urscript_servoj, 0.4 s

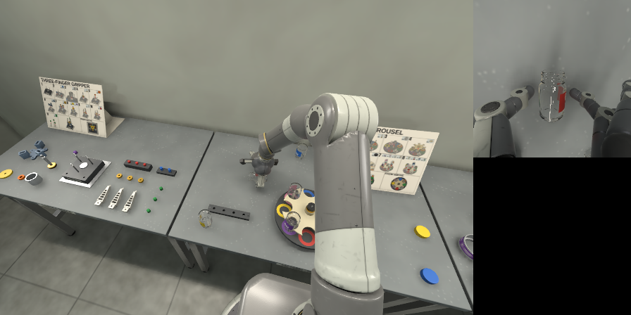R joints -11 48 12 98 -19 29 6, 632 229 35, 15 12 -98, 95 25 17, 68, tips 0 -46 175, 30 125 157, 0 45 178, -30 123 159. Torso joints 747. Base. Camera 16 177 854, 64 17 -75, 25 -97 0
servoj([-0.1873, 0.8352, 0.2141, 1.7141, -0.3344, 0.5010, 0.1107])
rq_move(142)
set_thumb([0.000, -0.046, 0.175])
set_index([0.030, 0.125, 0.157])
set_middle([0.000, 0.045, 0.178])
set_ring([-0.030, 0.123, 0.159])
set_torso([0.747])
set_base([0.000, 0.000, 0.0000])

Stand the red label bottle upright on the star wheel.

servoj([-0.5754, 0.8641, -0.0800, 1.6467, -0.5433, 0.6380, 0.4317])
rq_move(141)
set_thumb([0.000, -0.047, 0.175])
set_middle([0.000, 0.045, 0.177])
set_ring([-0.030, 0.125, 0.157])
